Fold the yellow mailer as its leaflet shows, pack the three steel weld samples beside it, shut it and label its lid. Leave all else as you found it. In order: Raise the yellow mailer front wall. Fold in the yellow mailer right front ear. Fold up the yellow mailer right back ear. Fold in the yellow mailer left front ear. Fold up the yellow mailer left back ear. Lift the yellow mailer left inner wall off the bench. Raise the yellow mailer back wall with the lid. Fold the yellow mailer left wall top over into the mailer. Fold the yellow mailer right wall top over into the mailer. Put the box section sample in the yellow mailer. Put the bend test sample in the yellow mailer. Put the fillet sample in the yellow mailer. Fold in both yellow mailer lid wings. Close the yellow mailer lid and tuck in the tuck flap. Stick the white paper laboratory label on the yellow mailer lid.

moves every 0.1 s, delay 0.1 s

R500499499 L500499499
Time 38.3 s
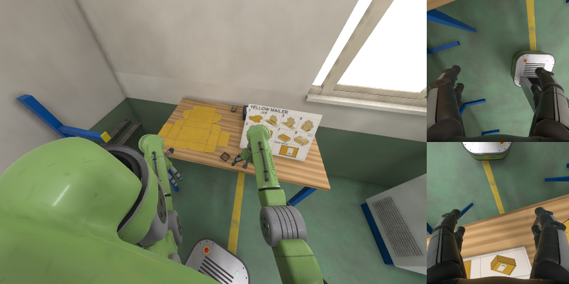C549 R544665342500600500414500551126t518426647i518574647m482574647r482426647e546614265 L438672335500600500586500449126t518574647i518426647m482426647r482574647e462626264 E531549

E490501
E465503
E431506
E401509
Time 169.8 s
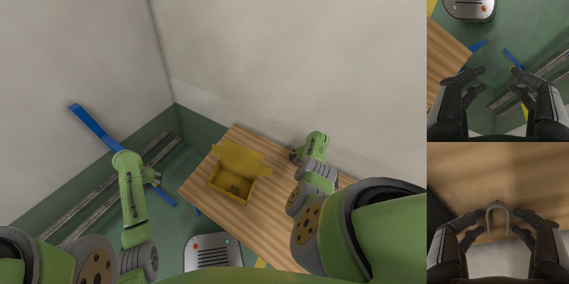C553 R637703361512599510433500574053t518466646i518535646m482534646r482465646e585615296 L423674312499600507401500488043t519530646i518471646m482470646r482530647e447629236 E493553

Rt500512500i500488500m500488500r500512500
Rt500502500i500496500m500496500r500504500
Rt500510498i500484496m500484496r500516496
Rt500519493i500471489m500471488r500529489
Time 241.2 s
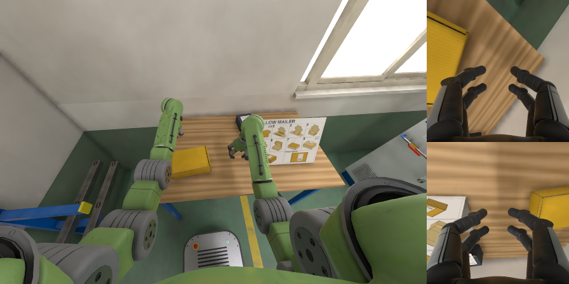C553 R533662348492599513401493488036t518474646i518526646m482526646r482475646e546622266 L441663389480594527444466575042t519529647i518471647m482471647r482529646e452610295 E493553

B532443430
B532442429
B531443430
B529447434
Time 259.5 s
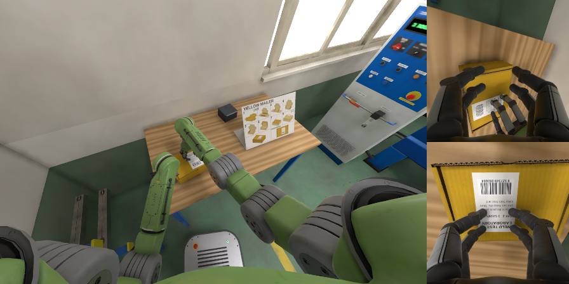C553 R468684359500600499415500447036t518474646i518526646m482533649r482467649e511612296 L435668333478591536451458577056t519536647i518465647m482465647r482535647e449631236 E493553

R515508479m500499500r500499500e511519484 L470480503488500493500e494490535
R514508480m500498500r500501500e510514485 L488491501e496498517
R513507481m500497500r500503500e508510488 Le499501505
R512507483m500496499r500504499e507507490 Le500501501
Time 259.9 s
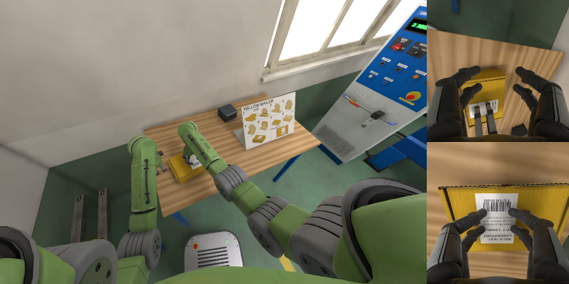C553 R472685352500600499415500447036t518474647i518526646m482531648r482468648e516619289 L427664334484595526449470580060t519538646i518462647m482462647r482538647e447629245 E493553

R509507488m500496499r500504499e504504494
R506505493r500504499e501501499 Le500502501
R504496496m500497500r500504500
R503486498t500497500i500503500m500501500r500500501
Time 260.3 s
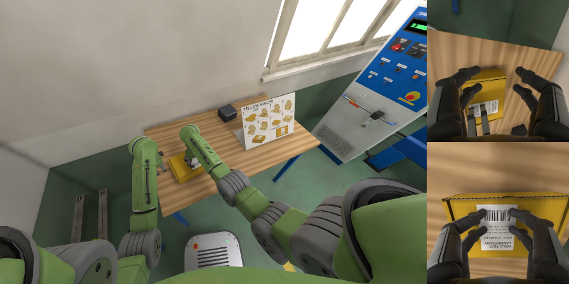C553 R474686349501600498415500447036t518474647i518526646m482527647r482473647e517620287 L427664334484595526449469580060t519538646i518462647m482462647r482538647e447630245 E493553

R502477500500500500500t500491500i500509500m500508500r500493500
R503475500501500501500t500486500i500514500m500514500r500487500
R509476502501500502500t500486500i500514500m500514500r500486499
R515477506501500503500
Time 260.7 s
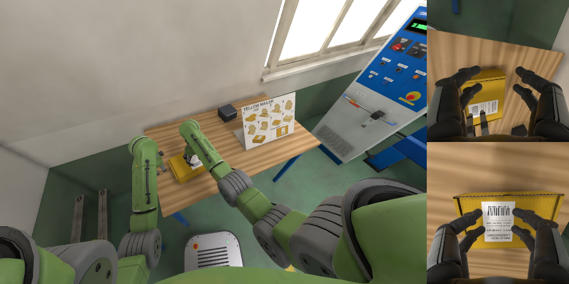C553 R475676349500600499415499447061t518461647i518538647m482538647r482463647e519618286 L427664334484595526449469580060t519538646i518462647m482462647r482538647e447630245 E493553

R521478511501500503500
R526480515501500503500
R532480519501500504500r500499500
R538481522501500504500
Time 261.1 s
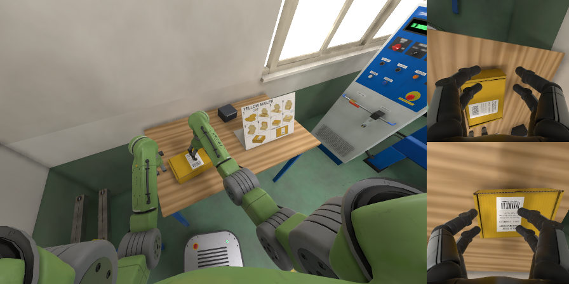C553 R485667356494600501415496447070t518457647i518543646m482543647r482458646e524616287 L427664334484595526449469580060t519538646i518462647m482462647r482538647e447630245 E493553

R543481525501500503500
R544482525501500502500
R530488517501500502500
R513495506
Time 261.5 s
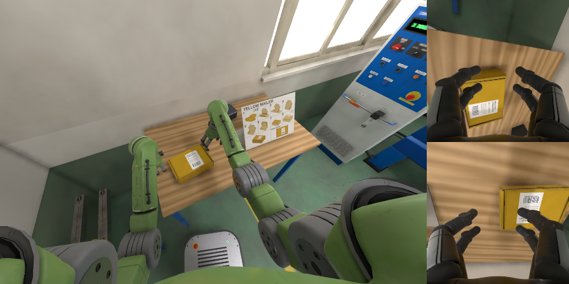C553 R501661365490599502416492447070t518457647i518543646m482543647r482457646e531613292 L427664334484595526449469580060t519538646i518462647m482462647r482538647e447630245 E493553

hold
R499499498
hold
hold
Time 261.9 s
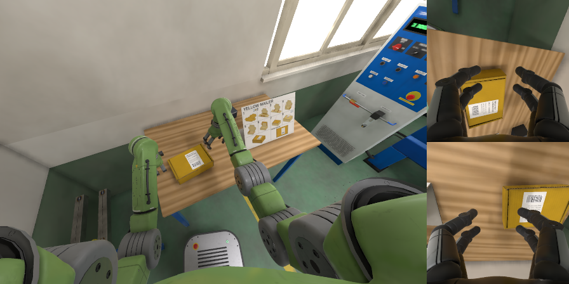C553 R502660366490599502416493447070t518457647i518543646m482543647r482457646e531613292 L427664334484595526449469580060t519538646i518462647m482462647r482538647e447630245 E493553

hold
hold
hold
R500500499 L501499498
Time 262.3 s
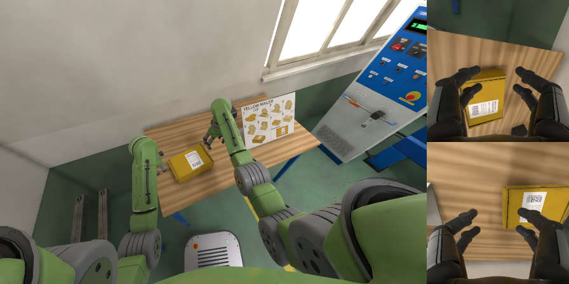C553 R502660366490599502416493447070t518457647i518543646m482543647r482457646e531613292 L427664334484595526449469580060t519538646i518462647m482462647r482538647e447630245 E493553

L501498497
L501498497
hold
hold
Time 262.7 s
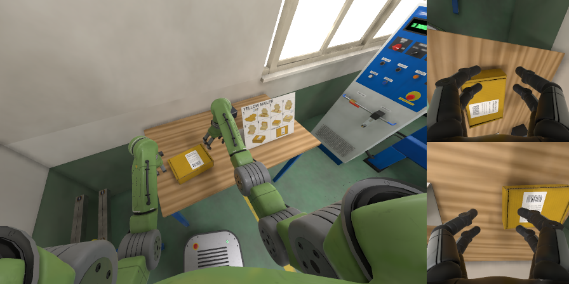C553 R502661366490599502416493447070t518457647i518543646m482543647r482457646e531614292 L428664333484595526449469580060t519538646i518462647m482462647r482538647e447630244 E493553

hold
hold
hold
hold
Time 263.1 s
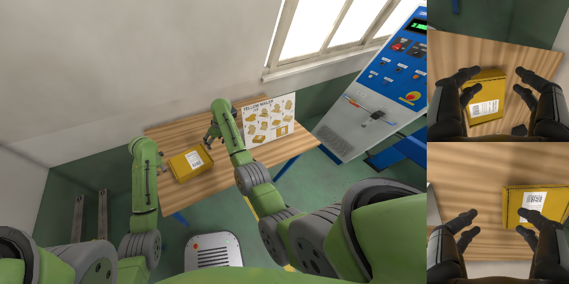C553 R502661366490599502416493447070t518457647i518543646m482543647r482457646e531614292 L428664333484595526449469580060t519538646i518462647m482462647r482538647e447630244 E493553

hold
hold
hold
hold
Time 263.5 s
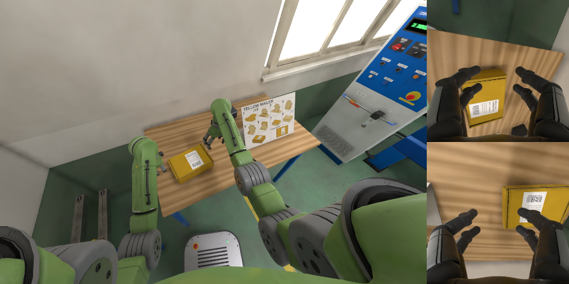C553 R502661366490599502416493447070t518457647i518543646m482543647r482457646e531614292 L428664333484595526449469580060t519538646i518462647m482462647r482538647e447630244 E493553

done
